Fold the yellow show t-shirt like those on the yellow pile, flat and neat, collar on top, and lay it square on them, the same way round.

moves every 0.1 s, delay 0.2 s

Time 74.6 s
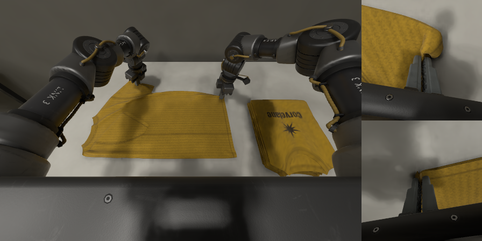C560 R554651373500600501500501400004e586551330 L435650398478596514554500584004e437562332 E500560

R500490493502500500500 L499479486501496499500
R500490492503500500500 L500479484501495499500
R500490492504500500500 L499480483501494499500
R500491492504500500500 L499479482501493499500
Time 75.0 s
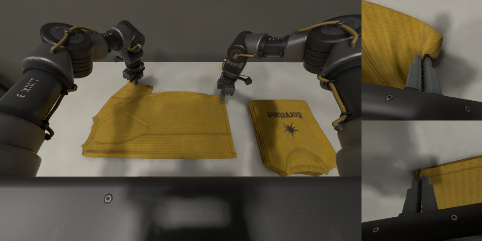C560 R554648371501600505500505400004e591549329 L435643393478597515549498587004e425553333 E500560

R500491492504500500500 L499477480502493499500
R500491491504500500500 L500477477502492498500
R500491490505499500500 L499477475502492498500
R500491489505500500500 L499477473501491498500e485461494
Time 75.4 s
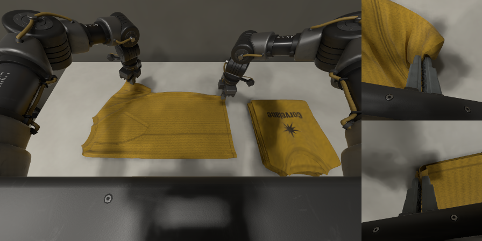C560 R554644367501599511500511401004e596546327 L435633384479596516539494592004e414546331 E500560

R500492489505500500500 L499477473501491499500e490454493
R501492489504500500500 L499477471501491499500e491458492
R501492488505500500500 L499478471502491498500e487470491
R499490488506500500500 L498477471502490497500e487468489
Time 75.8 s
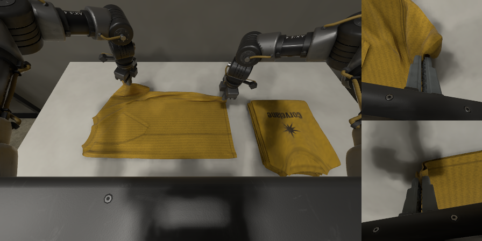C560 R554641363501599517500517401004e601544326 L434625374479596516529491595004e408532328 E500560

R499491487507500500500 L498477470502489497500e487473489
R500492487507500500500 L499478469502488497500e487477489
R501494487507500500500 L500483469503488498500e489478489
R501496488508500500500 L499491470504488498500e490481490
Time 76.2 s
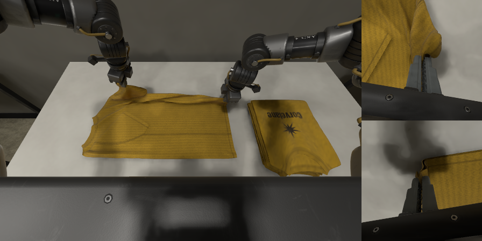C560 R554637358501596527500527404004e605542324 L434615361480597517512485598004e402521324 E500560

R500500488508500500500 L499502470505488497500e491493494
R499503487509500500500 L500511470505488497500e491503498
R499506488509500500500 L500519471506488497500e494512502
R500507489509499500500 L500523472506488497500e498515504
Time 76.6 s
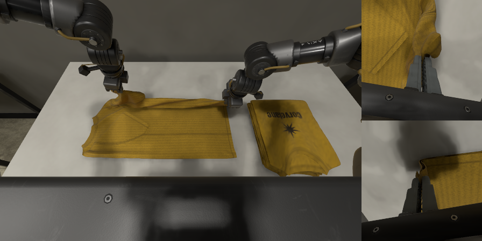C560 R554637354501593537500537407004e607542323 L434616350480596520497479598004e398518321 E500560

R501508490508500500500 L500523473506488497500e500516505
R501507490508500500500 L501522473506489497500e502515506
R500506491507500500500 L500521474505491496500e505516506
R500506492506500500500 L500521475504492496500e505517506
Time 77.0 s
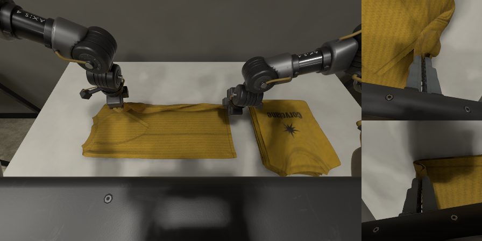C560 R554639349500588547500547412004e607546323 L434624339481595526481471594004e398523323 E500560

R500506493506500500500 L500520477504493496500
R500506493505500500500 L500520477504493497500
R500505494505500500500 L500519478504493497500
R500505494505500500500 L500520478504493497500
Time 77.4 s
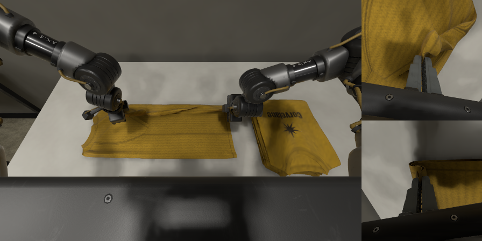C560 R554642346500584554500554416004e606550323 L434633330483594530469466589004e401530326 E500560

R500505495505500500500 L500518481504493497500
R499504497505500500500 L500516484503494497500
R500503498504500500500 L500513488502495498500e515514506
R500502498503500499500 L499510491502497498500e515507505
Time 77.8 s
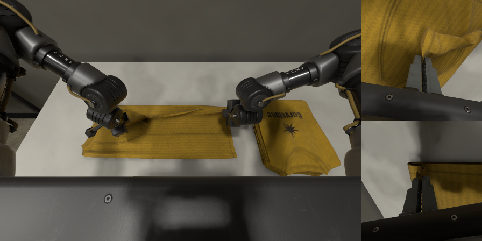C560 R554644344500580560500560420004e603553324 L434641322484593533459463583004e406539329 E500560

L500505495
R500501500
hold
hold
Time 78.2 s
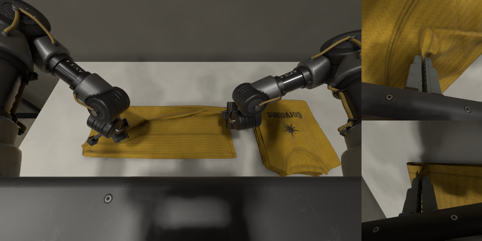C560 R554644344501579562500562421004e601555325 L434643320485593534457463582004e410541330 E500560

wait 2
L500500500500499500500
R500501500 L500501500
Re503499498 Le502501500
hold
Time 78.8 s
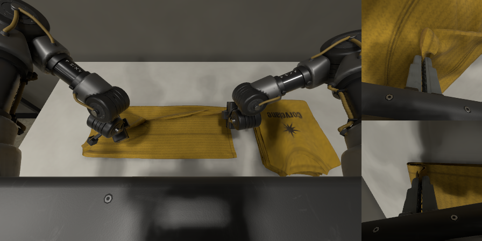C560 R554644344501579561500561421004e601555325 L434643320485593534456463582004e410541330 E500560

Re507498496 L500500500e499501500
Re509500494 Le497503499
Re510498493 Le496501500
Re510498492 Le497501499
